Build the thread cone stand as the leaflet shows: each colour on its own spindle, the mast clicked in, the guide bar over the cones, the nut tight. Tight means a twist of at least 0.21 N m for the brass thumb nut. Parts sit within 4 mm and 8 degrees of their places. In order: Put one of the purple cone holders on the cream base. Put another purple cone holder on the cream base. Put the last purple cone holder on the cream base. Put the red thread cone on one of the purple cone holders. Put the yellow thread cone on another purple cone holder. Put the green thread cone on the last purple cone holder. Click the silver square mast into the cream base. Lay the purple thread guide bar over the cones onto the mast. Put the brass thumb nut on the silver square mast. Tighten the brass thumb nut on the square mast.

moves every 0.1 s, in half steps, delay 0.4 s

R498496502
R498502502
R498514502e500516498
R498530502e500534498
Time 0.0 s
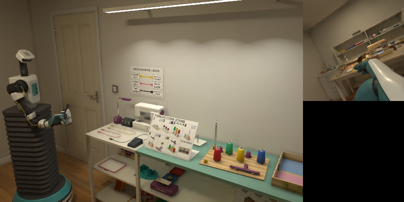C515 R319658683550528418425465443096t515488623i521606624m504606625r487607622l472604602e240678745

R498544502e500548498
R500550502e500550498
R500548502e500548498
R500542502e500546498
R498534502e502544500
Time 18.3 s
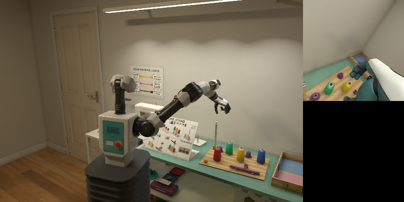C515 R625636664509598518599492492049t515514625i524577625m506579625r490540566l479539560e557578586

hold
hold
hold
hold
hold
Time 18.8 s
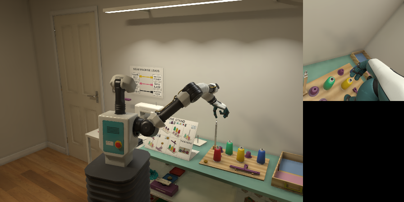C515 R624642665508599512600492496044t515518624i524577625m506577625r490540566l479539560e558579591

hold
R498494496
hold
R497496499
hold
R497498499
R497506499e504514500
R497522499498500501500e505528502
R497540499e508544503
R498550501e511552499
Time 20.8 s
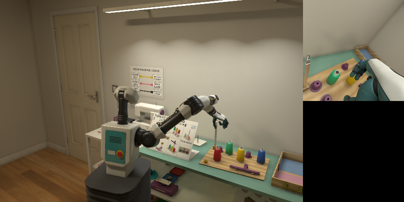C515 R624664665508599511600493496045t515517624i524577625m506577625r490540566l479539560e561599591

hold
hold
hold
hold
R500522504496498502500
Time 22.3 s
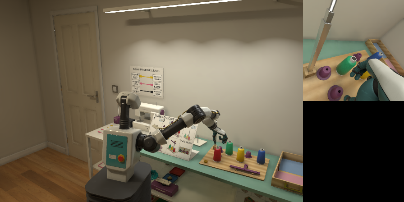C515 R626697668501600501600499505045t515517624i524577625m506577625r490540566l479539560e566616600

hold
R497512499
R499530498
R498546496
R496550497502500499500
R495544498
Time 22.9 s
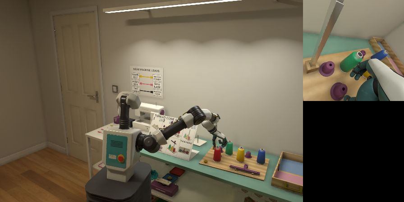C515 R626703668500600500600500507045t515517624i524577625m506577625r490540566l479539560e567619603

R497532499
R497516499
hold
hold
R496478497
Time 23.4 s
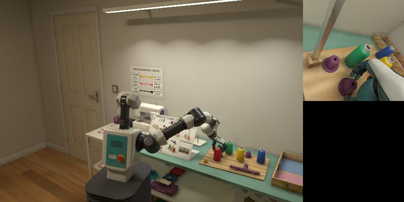C515 R626714668500600500600500507045t515517624i524577625m506577625r490540566l479539560e568623606

R497460499
R497444499
R496442497
R496446497
R497456499
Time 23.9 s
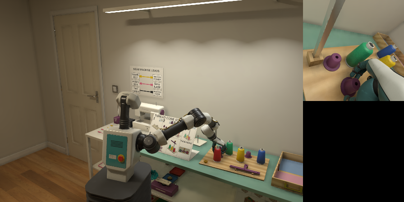C515 R626716668500600500600500507046t515517624i524577625m506578625r490540566l479539560e568623607

R497474499
R497488499
hold
hold
R496492500504512505500
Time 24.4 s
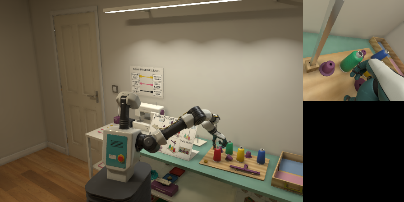C515 R626703668500600500600500507046t515517624i524577625m506578625r490540566l479539560e567619602

R491488500511526508500
R486482502517542512500
R482478504520552515500
R481476507522558518500
R479474508522562518500
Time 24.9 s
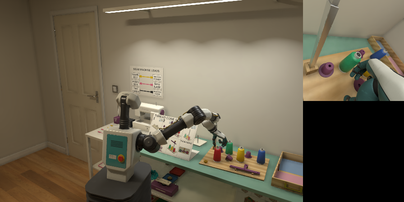C515 R626701668498600502600502502046t515517624i524577625m506578625r490540566l479539560e567618602

R476472509520564519500
R472470511520564519500
R472470511518562520500
R470468512516562519500
R470470512513558518500
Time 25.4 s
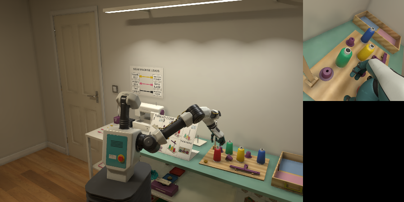C515 R621696671491597524588520456046t515517624i524577625m506578625r490540566l479539560e565617605

R469472510512552516500
R475476508509540514500
R482480504507528510500
R490488503504514505500
R496494500
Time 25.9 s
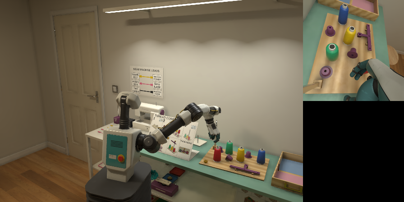C515 R615689675493590542548540422046t515517624i524577625m506578625r490540566l479539560e563615609

hold
R496498497500500500500
hold
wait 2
R497496499
B501494500
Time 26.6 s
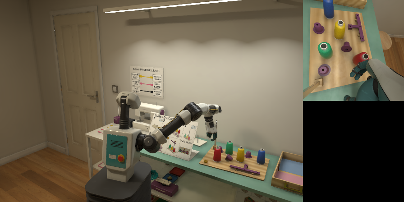C515 R612687677496588547531546417046t515517624i524577625m506578625r490540566l479539560e563615610

B503482501
B505470502
B507460502
B509453502
B510448503
B510445503
B509447503
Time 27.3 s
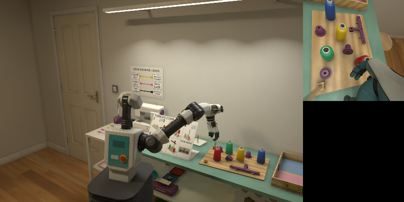C515 R618686676497588547531546417046t515517624i524577625m506578625r490540566l479539560e570615609

R495492498500500500500 B508451502
B507459502
R491492500 B506468502
B504480501
B501492500
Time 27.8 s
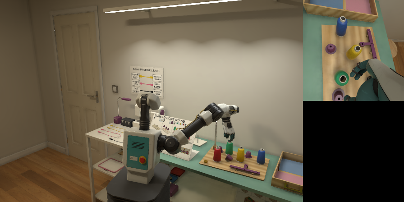C515 R646687673496588547532546417046t515517624i524577625m506578625r490540566l479539560e597615605

hold
hold
hold
hold
hold
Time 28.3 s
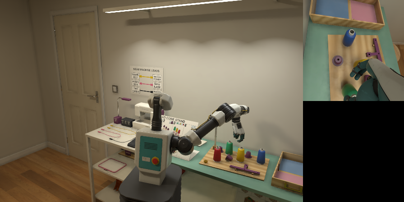C515 R661687671495588547532546417046t515517624i524577625m506578625r490540566l479539560e612614603

hold
hold
R481500493495508504500
R464506488490518511500
R445514481484528518500
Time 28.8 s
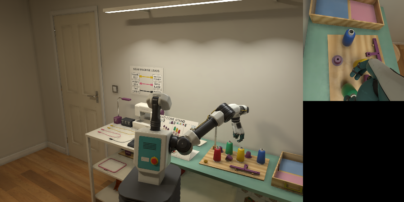C515 R660687671495588547532546417046t515517624i524577625m506578625r490540566l479539560e612615603

R432516476478538523500
R432522467472544526500
R441530459470548527500
R462532451472554521500
R486530449474560516500
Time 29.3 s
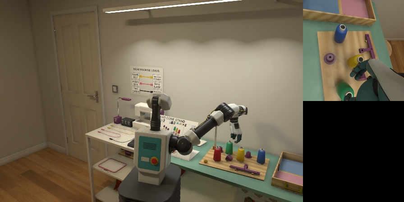C515 R654689668494591542519542411046t515517624i524577625m506578625r490540566l479539560e611615605

R498524453475562512500
R503516459476558509500
R503510468480546505500
R501506478486532504500
R499500487494516501500
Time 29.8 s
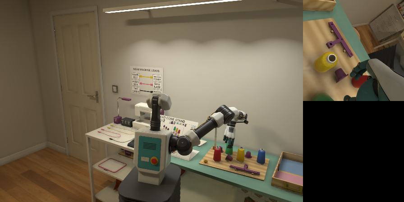C515 R642697657490597523469519407046t515517624i524577625m506578625r490540566l479539560e614621608

R498496495498506501500
R497496497
hold
hold
hold
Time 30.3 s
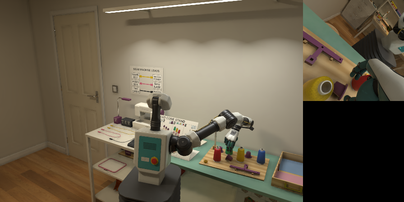C515 R643700650492599511437503422046t515517624i524577625m506578625r490540566l479539560e617627607

R496514500499504498500
R492532502498510496500
R491544500498512496500
R493546499499508498500
R495546498500504500500
R495544498502502499500
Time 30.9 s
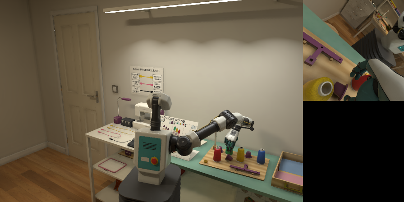C515 R643701650492599511436503423046t515517624i524577625m506578625r490540566l479539560e618628607

R497538499
R497532499
R497518499
hold
hold
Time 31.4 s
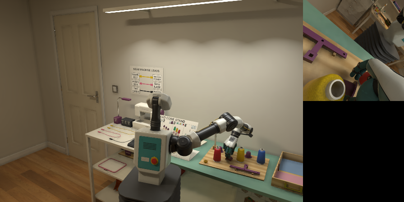C515 R642714650494599510431503427046t515517624i524577625m506578625r490540566l479539560e619633608

hold
Rt500505500i500495500m500496500
hold
Rt500505500i500495500m500496500
Rt500504500i500495500m500496500
Rt500503500i500495500m500496500
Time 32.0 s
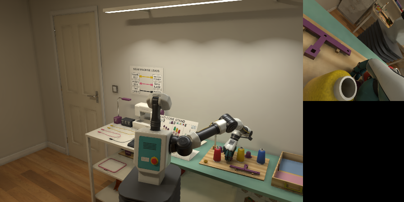C515 R642719650494599511431504427046t515517624i524577625m506578625r490540566l479539560e619635609

Rt500503500i500495500m500496500
Rt500499500i500501500m500496500
Rt500501500i500499500m501500500
Rt501509498i499495499m500498499r500500499l500500499
Rt501518496i499491498m500494498r500500497l501500497
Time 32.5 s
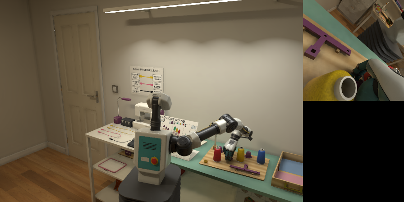C515 R642719650494599511431504427034t515522624i524570625m506572625r490540566l479539560e619635609

Rt502522494i499489497m499491497
Rr500500497l501500497
Ri499488497m500490497r500500497l501500497
Rr500500497
Rt502521495r500500497l500500498
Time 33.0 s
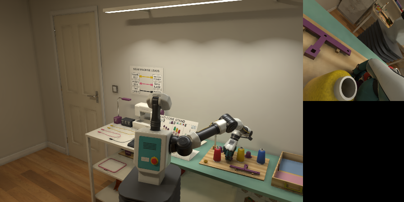C515 R642719650494599511431504427030t515524624i523568625m506570625r490540565l479539559e619635609

Rt502521494i498489497r500500497l500500498
hold
Rm499491497r500501498l500501498
hold
hold
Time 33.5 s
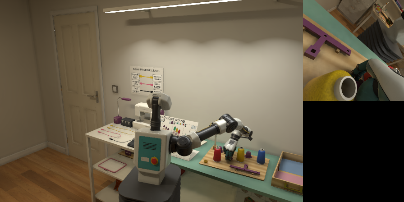C515 R642719650494599511431504427029t515524624i524567625m507569625r490540560l479539555e619635609

R497490497r499501499l500501499
R497478497
R497464499
R497450499r500501499l500501499
R497438499
R497426497
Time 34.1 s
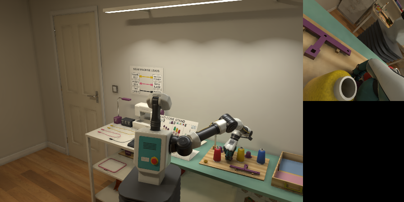C515 R642719650494599511431504427029t515524624i523567625m506569625r490541557l479541552e619634609

R498424490491500495500
R502434475479496488500
R508454459468492477500
R515482442456488467500
R527498435450484457500
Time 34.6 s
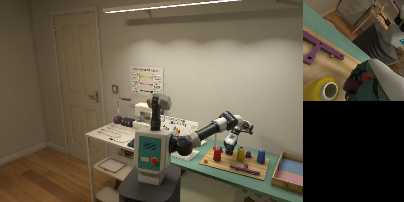C515 R642706650494599511431504427029t515524624i523567625m506569625r490542556l478542551e618629606

R543500434451480450500
R557496441458476447500
R569492449465470443500
R575488461472466444500
R578480473479460444500
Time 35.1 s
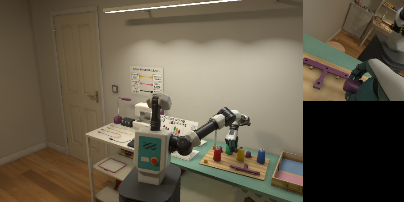C515 R647697638518597482438497422029t515524624i523567625m506569625r490542556l478542551e615623607

R578472488481456445500
R576464503484452446500
R569462517486450451500
R560460530489450457500
R546464534492454464500
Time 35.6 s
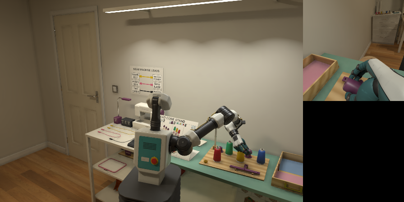C515 R668694626566568469459498409029t515524624i523567625m506569625r490542556l478542551e613621609

R532472532496464473500
R516480521499476483500
hold
R498494501
hold
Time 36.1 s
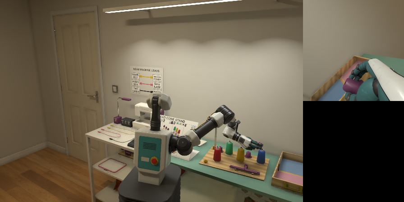C515 R686684632595532499500497400029t515524624i523567625m506569625r490542556l478542551e613620608

hold
hold
hold
R498496496
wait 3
B499502500
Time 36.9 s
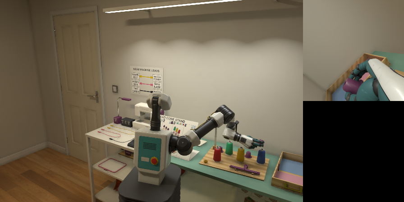C515 R689681635596525509510496401029t515524624i523567625m506569625r490542556l478542551e613619608

B494510500
B488520500
R489490496499500498500 B482531500
B477539500
B473546500
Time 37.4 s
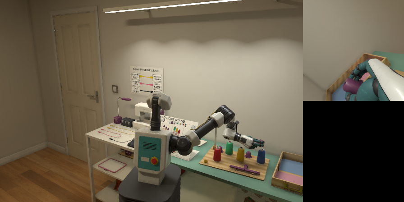C515 R689682635596525509510496401029t515524624i523567625m506569625r490542556l478542551e612619608

R497496499 B471550501
B470553501
B470552500
B471550500
B474545500
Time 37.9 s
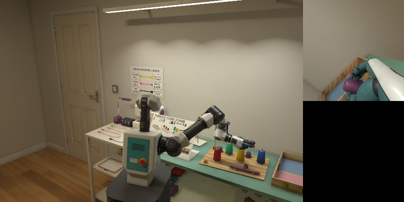C515 R669681631597525509510496401029t515524624i523567625m506569625r490542556l478542551e592619604

B479537500
B483529500
B489519500
B495509500
hold
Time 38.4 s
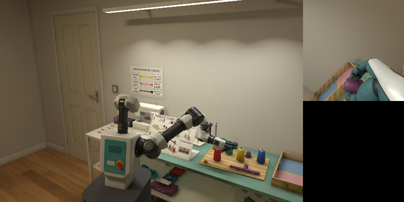C515 R637681625597525509510496401029t515524624i523567625m506569625r490542556l478542551e561620598

hold
hold
hold
R494510501499490498500
R499534503499476498500
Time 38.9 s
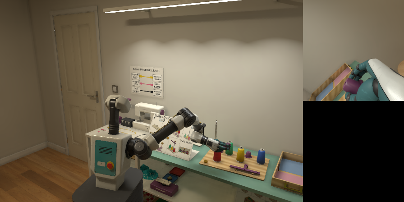C515 R628682623596525509510496401029t515524624i523567625m506569625r490542556l478542551e551620597

R498562505499464498500
R492574510502456499500
R480576514504456505500
R474566514505460506500
R476550511503468507500
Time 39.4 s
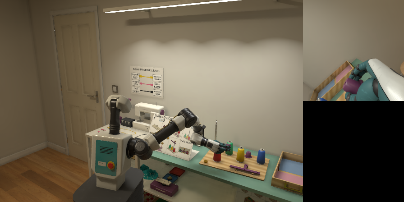C515 R628685624596524516518495402029t515524624i523567625m506569625r490542556l478542551e553621596

R482536508502478505500
R488516503
R494504501501496502500
hold
hold
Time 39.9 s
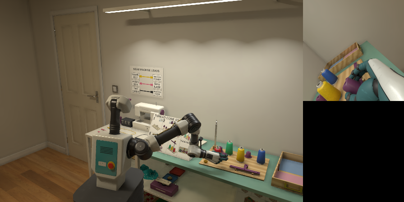C515 R624704629583526549551499414029t515524624i523567625m506569625r490542556l478542551e557627591

hold
hold
R497494499
hold
hold
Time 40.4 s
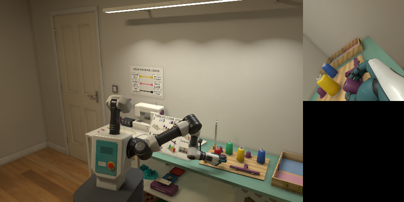C515 R622706630580527553555500417029t515524624i523567625m506569625r490542556l478542551e558628590

hold
R503508501498500501500
R507520501
R508526503497500503500
R508524503
R505522502499500503500
R502520499
R500516500498500501500
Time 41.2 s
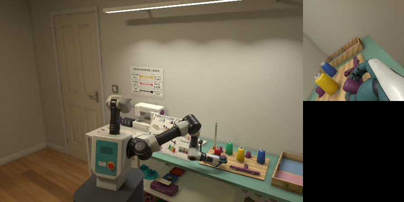C515 R624710630580528553555500417029t515524624i523567625m506569625r490542556l478542551e558629592

R497510499
R497506499
hold
hold
hold
